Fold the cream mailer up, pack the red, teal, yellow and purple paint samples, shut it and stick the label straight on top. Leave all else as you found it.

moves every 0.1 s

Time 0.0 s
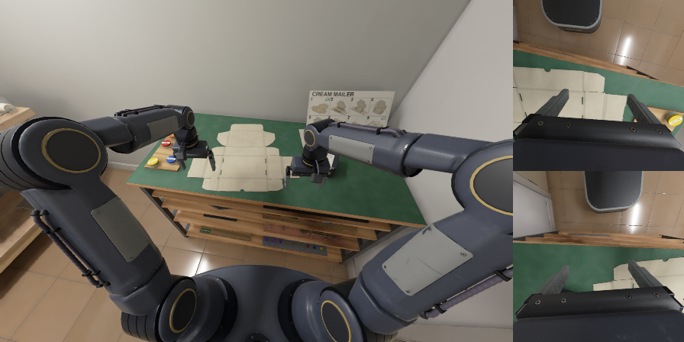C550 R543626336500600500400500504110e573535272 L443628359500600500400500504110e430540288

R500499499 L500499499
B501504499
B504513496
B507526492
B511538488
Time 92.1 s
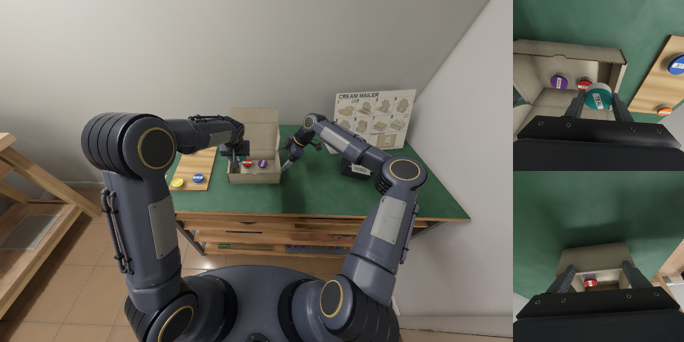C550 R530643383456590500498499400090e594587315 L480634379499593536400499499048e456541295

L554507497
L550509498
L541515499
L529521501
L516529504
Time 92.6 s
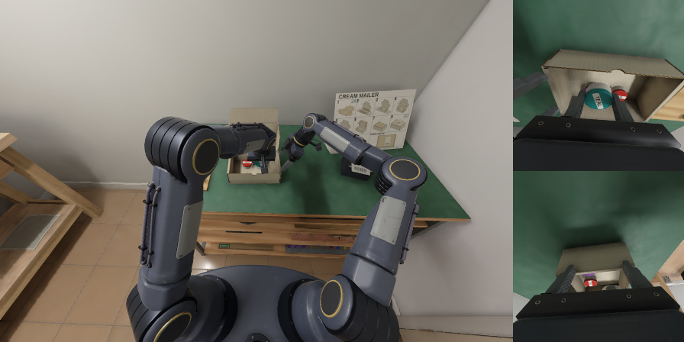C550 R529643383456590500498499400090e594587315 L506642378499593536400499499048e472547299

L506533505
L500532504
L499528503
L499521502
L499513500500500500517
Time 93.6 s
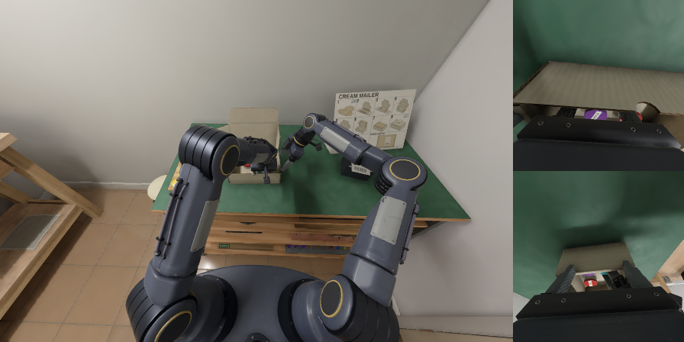C550 R530643383456590500498499400090e594587315 L508659380499593536400499499065e478555306

hold
hold
L499494498
L499486496
L498475493501499499500
L497466491
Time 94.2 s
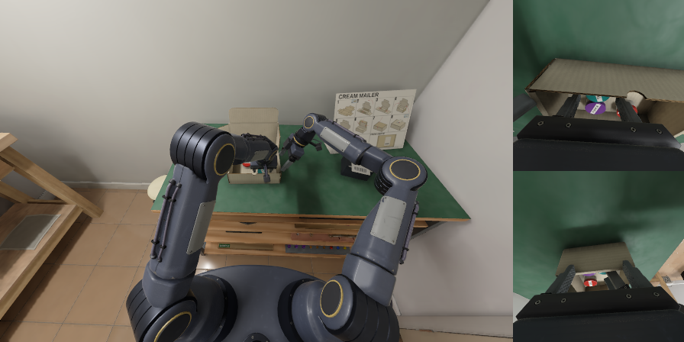C550 R529643383456590500498499400090e594587315 L508654379499593536400500498065e477552303

L492462490500498500500
L484466491499498500507
L472474494
L461481496500499500500
L452488498500498501500
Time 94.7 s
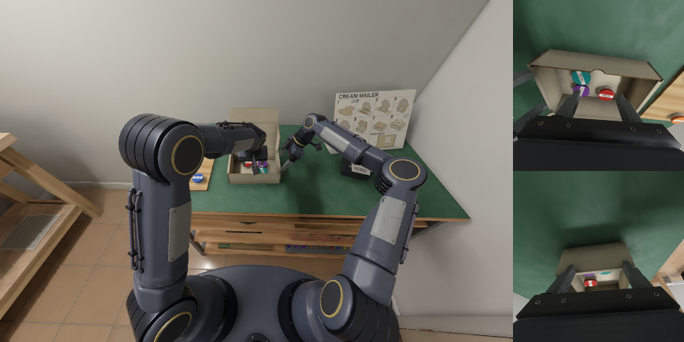C550 R530643383456590500498499400090e594587315 L495637375499593536400500496072e466542295

L448491498
L446493496500498500500
L448493493
L449493487500498500500
L451494481
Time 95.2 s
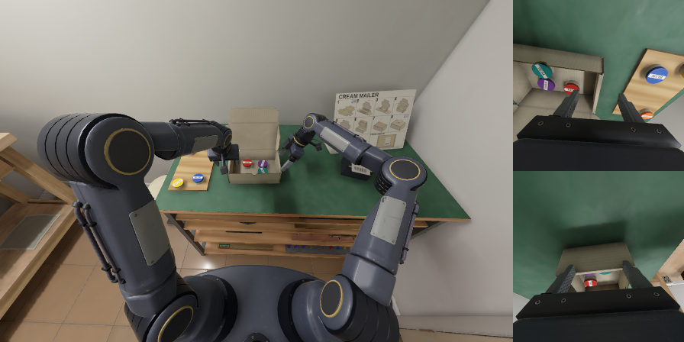C550 R530643383456590500498499400090e595587315 L467633371497593536400500492072e449537289

L452495475500498500500
L454495472
L455495470500498501500
L456495471
L454498475499498500500
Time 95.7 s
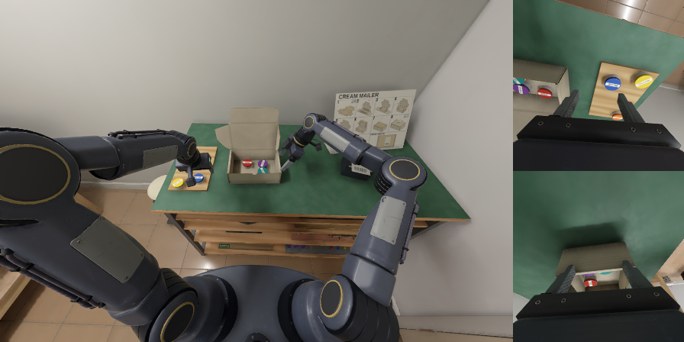C550 R530643383456590500498499400090e595587315 L446631358496593536401500490072e434533273

L452500480
L452505490500498500500
L453508499
L455510505500498501500
L461510507
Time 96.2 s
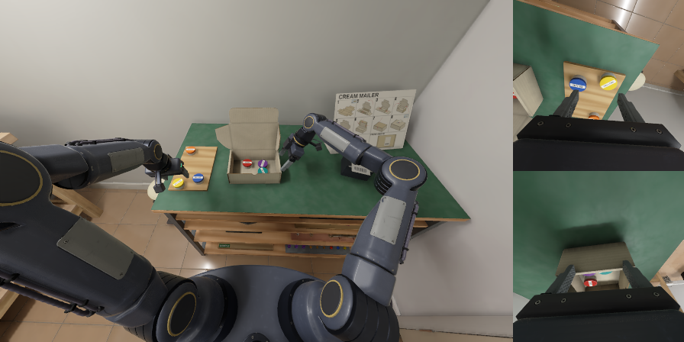C550 R530643383456590500498499400090e595587315 L419635355495593536401500487072e427534270

L473508507
L483505504
L492502502
hold
hold
L501499499
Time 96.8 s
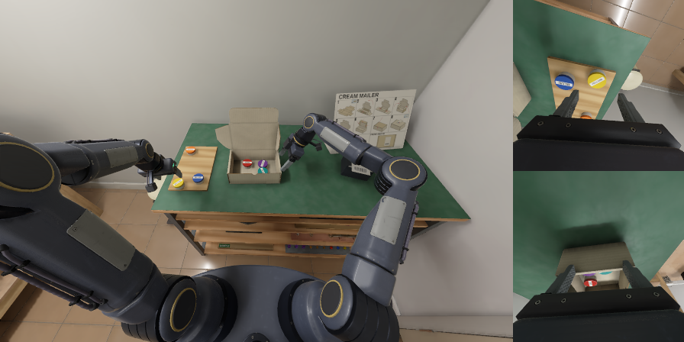C550 R530643383456590500498499400090e595587315 L412637357495593536401500487072e426535274

hold
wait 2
L502499499
hold
hold
L500500500
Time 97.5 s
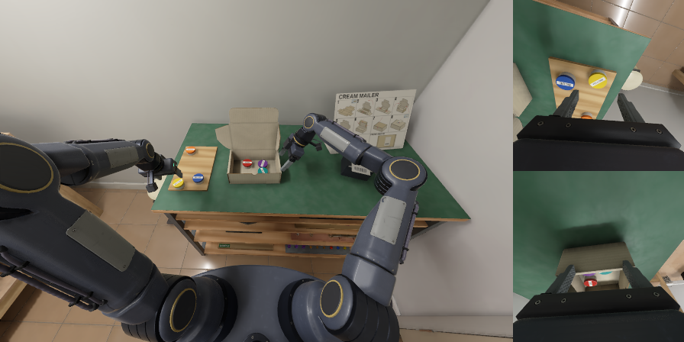C550 R530643383456590500498499400090e595587315 L413637356495593536401500487072e426535273

hold
L500504501
L500511503
L500520505
L500528507
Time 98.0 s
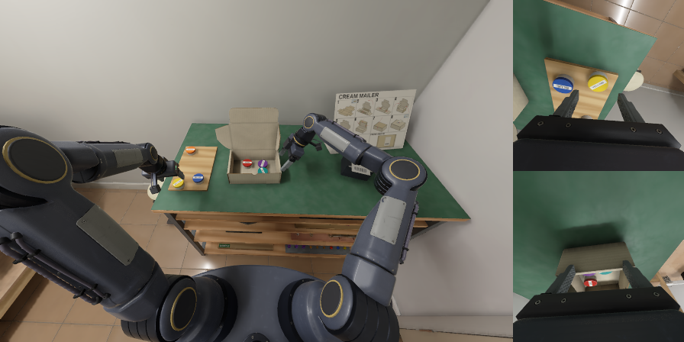C550 R530643383456590500498499400090e595587315 L413643358495593536401500486072e426536277

L500532509
L500531509
L499524508
L499518506
L500511503
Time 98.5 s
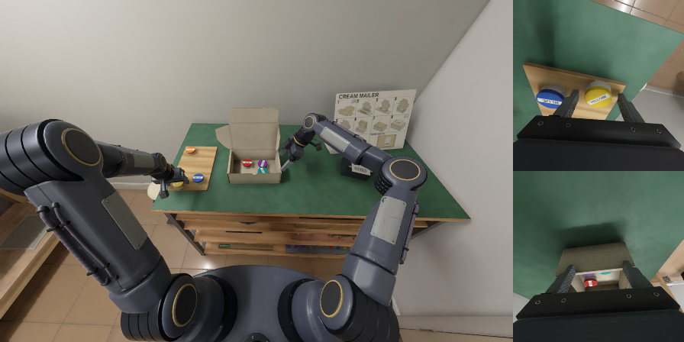C550 R530643383456590500498499400090e595587315 L412656362495593536401500486072e425542290

L500504501
hold
hold
L501499499500500500460
L501499499500499500460
L500500500500500500460
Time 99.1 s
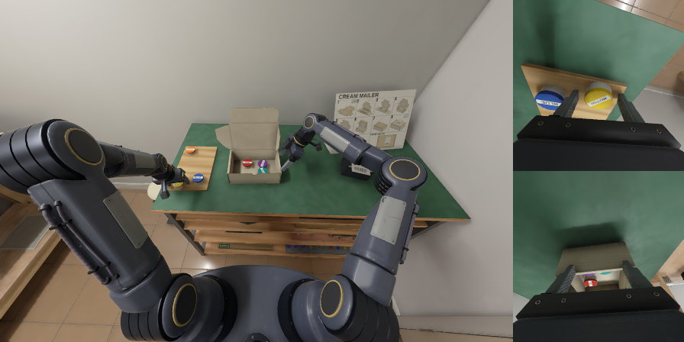C550 R530643383456590500498499400090e595587315 L412657363495593536401500486072e425543291

L500500500500500500460
L500500499500500500460
L500499499500500500490
L500499499500500500490
L500499500500500500490
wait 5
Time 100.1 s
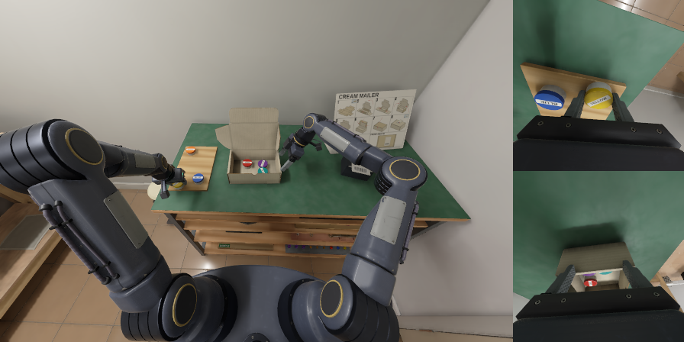C550 R530643383456590500498499400090e595587315 L412657363495593536401500486048e425543291

L501491498
L501481496500501500500
L503468493500502500500
L505462490500502500500
L514463488500502500500
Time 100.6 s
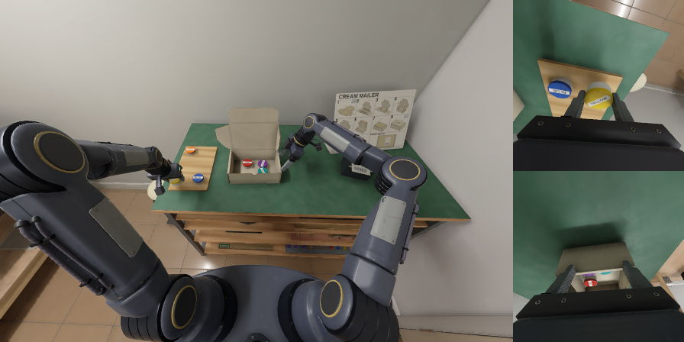C550 R530643383456590500498499400090e595587315 L413645360495593536401500488048e426538282

L524467487500502500500
L535474487500502500500
L543478488500503500500
L545485496
L543490506499502500500
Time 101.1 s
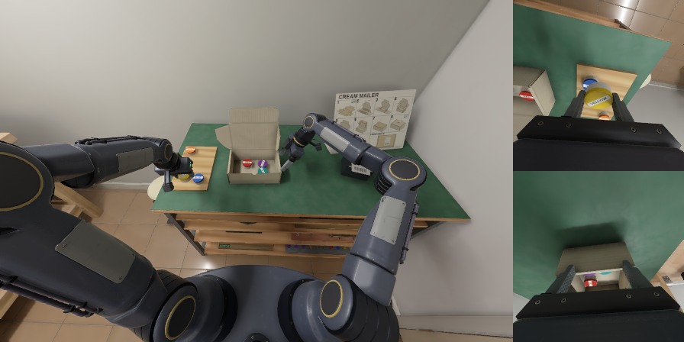C550 R530643383456590500498499400090e595587315 L432632355497593536400499492048e429533269

L543495518499503499500
L542499527500503499500
L542502532501502500500
L542503534501502500500
L542503533500502500500
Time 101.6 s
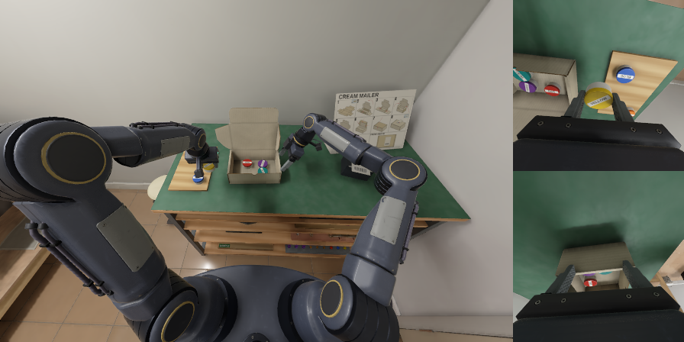C550 R530643383456590500498499400090e595587315 L454632369498593536400500496048e440535283

L542503529500502500500
L545505521501502500500
L546507512
L546510504
L543513499
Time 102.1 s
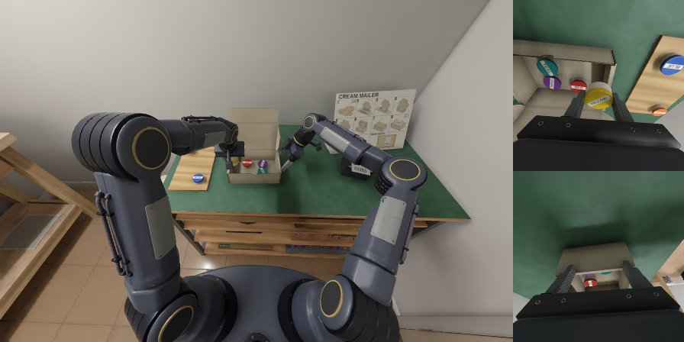C550 R530643383456590500498499400090e595587315 L475635378499593536400499499048e455540294

L536519498500501499500
L525525500
L513531503
L505533505
L500532504
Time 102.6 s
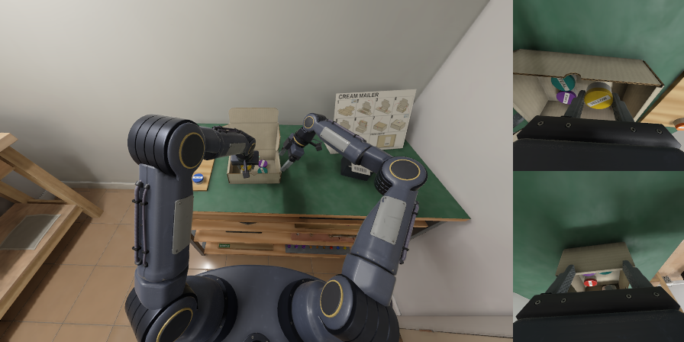C550 R530643383456590500498499400090e594587315 L489648379500593536400500499048e465547302

L499526502
L499520501
L499513500500500500517
L500506500
hold
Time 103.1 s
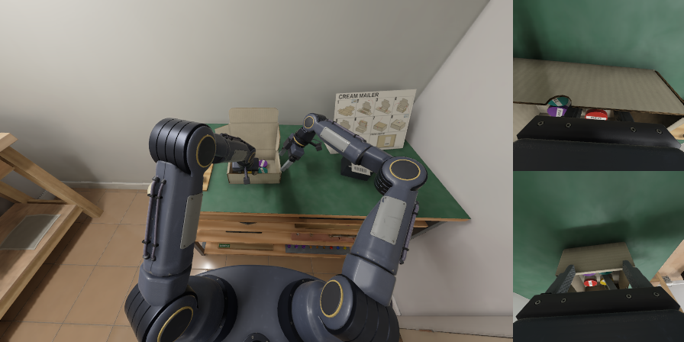C550 R530643383456590500498499400090e594587315 L489659380500593536400500499048e468551306

hold
L499500499
hold
hold
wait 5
L499494498502502500500
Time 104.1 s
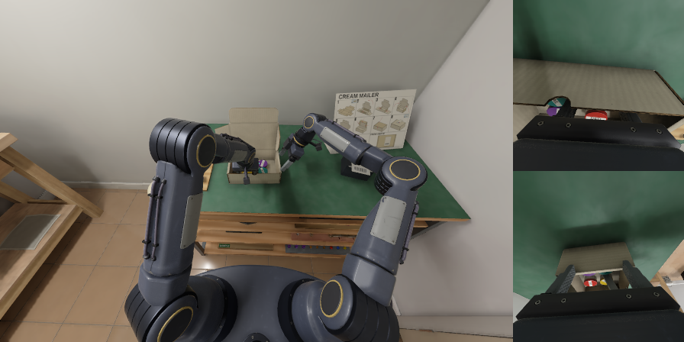C550 R530643383456590500498499400090e594587315 L489659380500593536400500499065e468551306

L498486496504504499500
L498474493506508497500
L497465491508511496500
L493460492510514495500
L487463494511514495500
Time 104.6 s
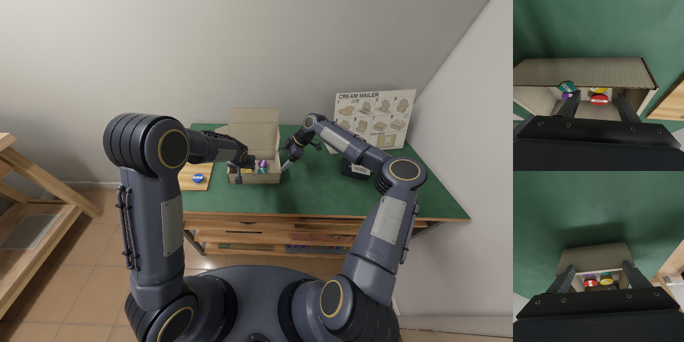C550 R530643383456590500498499400090e594587315 L488645377511588546401505516065e457542296

L474469500511514495500
L464475505511515495500
L460482509510513495500e437506492
L461486510509511496500e445511493
L461489511508511496500e447516493
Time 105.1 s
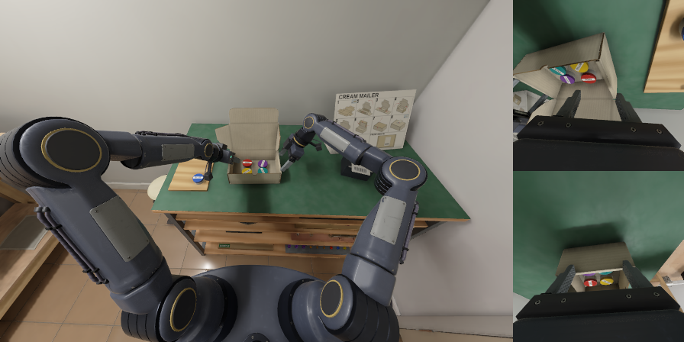C550 R530643383456590500498499400090e595587315 L473634379530577556408508538065e427541289

L461490513508511496500e449520494
L462490513508512496500e452522494
L462490519510513496500e455528498
L463490527511514496500e456536505
L465490536512514495500e460545514
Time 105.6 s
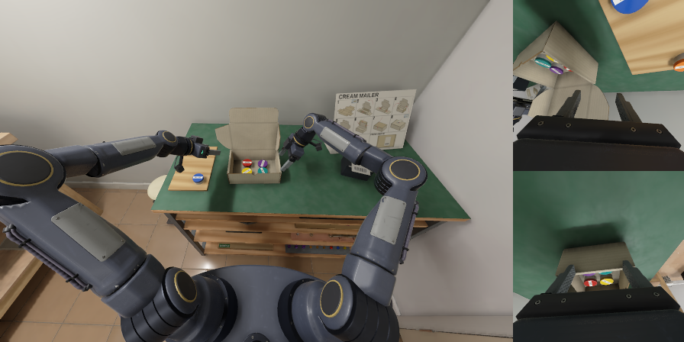C550 R530643383456590500498499400090e595587315 L451628390550564559421506561065e402555288

L469490542512514495500
L478492544510514495500
L489493542508513497500
L502494539505511498500
L512494534503509499500
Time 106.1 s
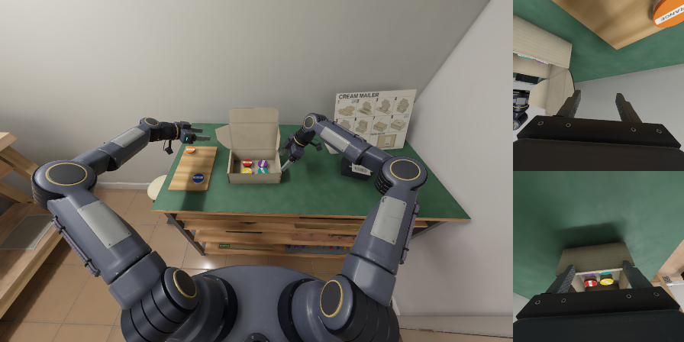C550 R530643383456590500498499400090e595587315 L442624410567551554437501577065e396578304

L522495520501508500500
L528497505500507500500
L530498491500507500500
L530499481501509500500
L528499476501512500500
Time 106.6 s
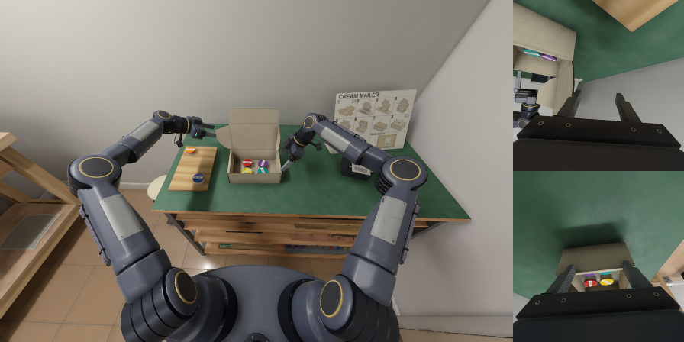C550 R530643383456590500497499400090e595587315 L455622413575550543451500587064e401581311

L529500473500516500500
L534501477499519500500
L539502482499520500500
L539499491500518500500
L538499496500517500500
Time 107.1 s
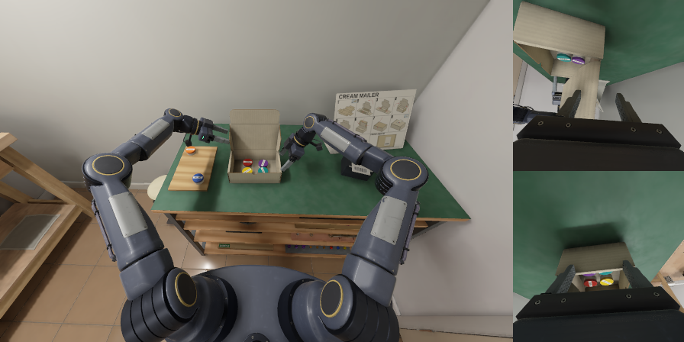C550 R530643383457590500496499400090e595587315 L469623404584550519478500597065e407584317

L532499499500513500500
L524500501500509500500
L513499501500505500500
hold
hold
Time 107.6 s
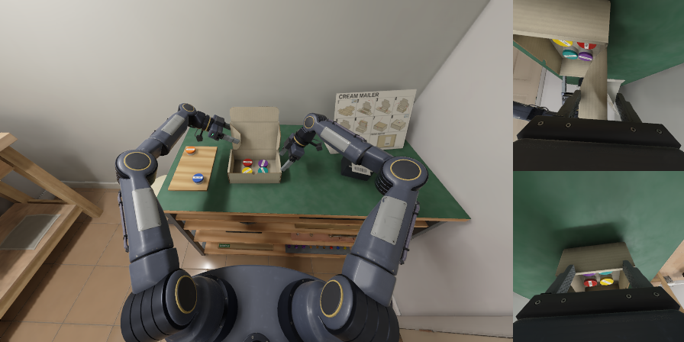C550 R530643383456590500497499400090e595587315 L481622403586550503496500600065e417589324

L500500499500500500460
L500500499500500500460
L501500499500499500460
hold
L500500500500500500460
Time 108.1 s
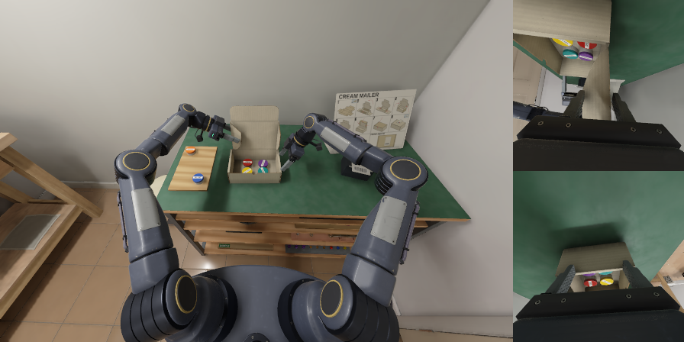C550 R530643383456590500497499400090e595587315 L481622403586550504496500600045e417589324

L499500500500500500490
L500500500500500500478
hold
hold
hold
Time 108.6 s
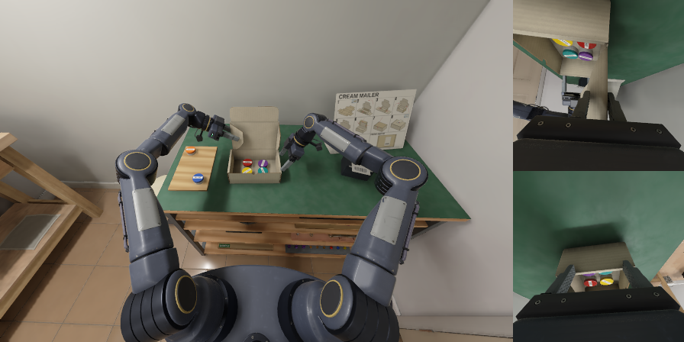C550 R530643383456590500497499400090e595587315 L481622403587550503496500600031e417589324

hold
hold
L501500499501500500540
hold
L501500499500499500500
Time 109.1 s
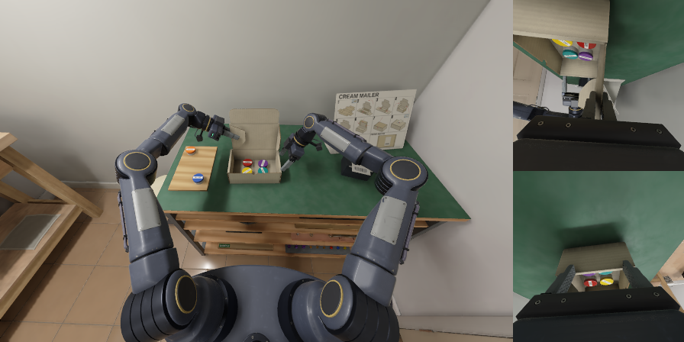C550 R530643383456590500497499400090e595587315 L481622403587550503497500600009e417589324

hold
L501500500
hold
hold
hold
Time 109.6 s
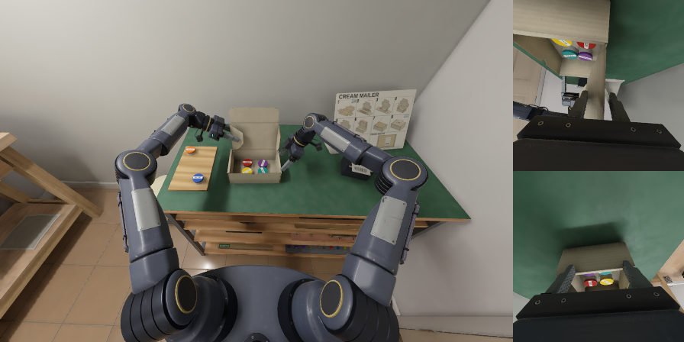C550 R530643383456590500497499400090e595587315 L481622403587550504496500600046e417589324

hold
hold
L500499499
L496499499
L491498499
L481498498500499500500
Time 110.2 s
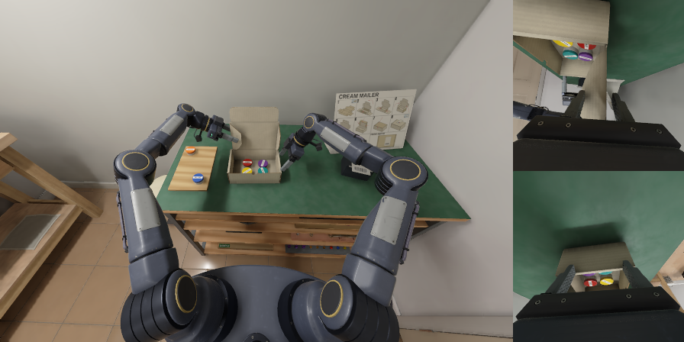C550 R530643383456590500497499400090e595587315 L480622403587550504496500600050e416589324

L471497497500498500503
L467492497501497501500
L471486497503496503500
L481478498506496507500
L489470499510495510500
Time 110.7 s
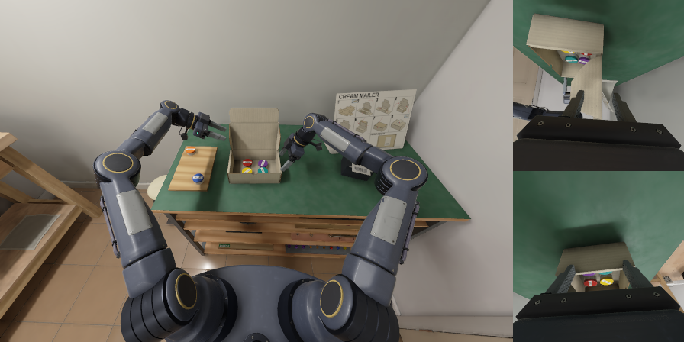C550 R530643383456590500497499400090e595587315 L466617402584554511490495599053e409583318

L496463500511494512500
L498462501511493512500
L499461502512493512500
L500462503513494513500
L504464506512494513500
